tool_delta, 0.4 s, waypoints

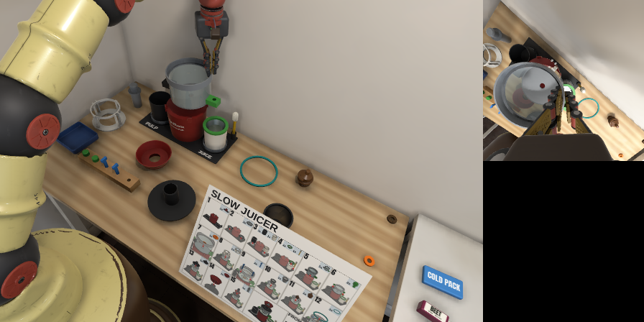R -44 601 863, 1 100 1, 97 -1 22, 6. Base. Camera 904, 7 78 63, 100 -9 0

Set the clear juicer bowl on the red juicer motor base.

R518484507501500507494 B500500500
